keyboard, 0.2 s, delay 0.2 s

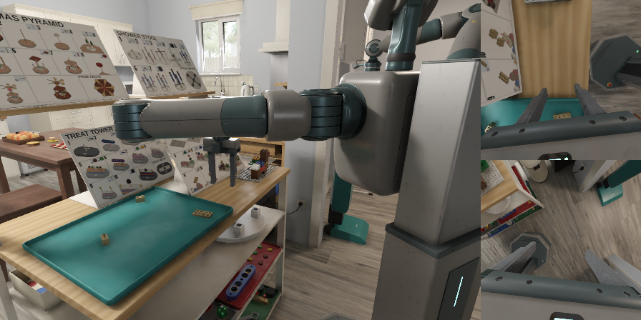R 581 153 1256, 0 100 0, 91 0 42, 128. L -69 377 941, 0 100 1, 92 0 -39, 70. Base. Camera 458, 0 30 95, 100 1 0

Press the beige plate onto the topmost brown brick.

L> a19 f6 s32 q1
